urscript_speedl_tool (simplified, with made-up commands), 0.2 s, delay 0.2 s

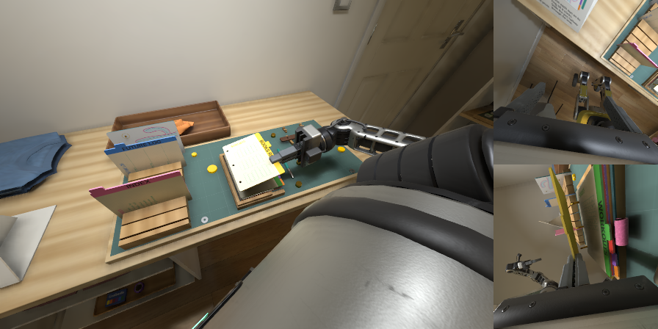R 76 323 311, -92 21 -33, 19 98 7, 2. L -357 64 -49, 0 100 0, 75 0 66, 110. Base. Head -41 48. Camera 428, 0 74 68, 100 0 0

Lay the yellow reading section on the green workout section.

right: speedl(in_tool([-0.004, 0.031, 0.007, 0.00, 0.00, 0.00]), a=5)
right: rq_move(255)
left: speedl(in_tool([0.000, 0.000, 0.000, 0.00, 0.00, 0.00]), a=5)
left: rq_move(0)
set_base([0.000, 0.000, 0.00])
set_head([0.00, 0.00])
